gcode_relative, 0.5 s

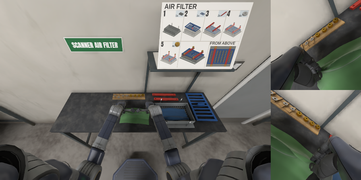R 511 -98 66, 3 3 -100, 100 0 3, 0, tips 16 30 123, 20 45 124, 5 45 125, -13 47 122, -28 48 110. L 511 95 65, 3 -4 -100, -100 0 -3, 0, tips 16 -32 124, 20 -46 124, 4 -45 125, -13 -47 122, -28 -49 109. Base. Head 0 49. Camera 112 0 789, 66 0 -75, 0 -100 0

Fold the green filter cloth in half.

T1 G91 G1 X-14.3 Y0.1 Z-18.7 A0.5 B0.8 C0.0 S0.0
T2 G91 G1 X-8.7 Y-1.0 Z-18.8 A0.0 B0.9 C0.0 S0.1
